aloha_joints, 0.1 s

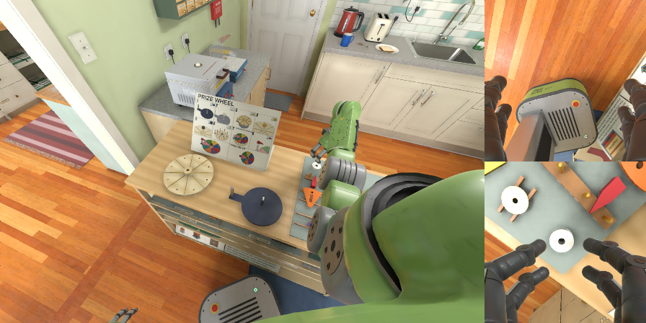R joints 42 29 43 24 140 120 2, 494 -547 949, -1 1 -100, -8 100 1, 40, tips 18 -28 146, 18 28 146, -18 28 146, -18 -28 146. L joints 69 -30 24 84 153 91 -113, 165 426 682, 0 0 -100, 95 -30 0, 126, tips 18 74 147, 18 -74 147, -18 -74 147, -18 74 147. Torso joints 771. Base. Head -20 52. Camera 103 7 1614, 58 -23 -79, -34 -94 2
[1.197, -0.518, 0.412, 1.458, 2.670, 1.586, -1.976, 1.00, 0.018, 0.074, 0.147, 0.018, -0.074, 0.147, -0.018, -0.074, 0.147, -0.018, 0.074, 0.147, 0.737, 0.502, 0.753, 0.419, 2.444, 2.098, 0.041, 0.32, 0.018, -0.028, 0.146, 0.018, 0.028, 0.146, -0.018, 0.028, 0.146, -0.018, -0.028, 0.146, 0.771, 0.000, 0.000, 0.000, -0.348, 0.910]

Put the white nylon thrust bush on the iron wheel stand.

[1.198, -0.516, 0.412, 1.456, 2.670, 1.586, -1.978, 1.00, 0.018, 0.074, 0.147, 0.018, -0.074, 0.147, -0.018, -0.074, 0.147, -0.018, 0.074, 0.147, 0.740, 0.519, 0.686, 0.435, 2.486, 2.018, 0.074, 0.32, 0.018, -0.028, 0.146, 0.018, 0.028, 0.147, -0.018, 0.028, 0.147, -0.018, -0.028, 0.147, 0.771, 0.000, 0.000, 0.000, -0.348, 0.910]
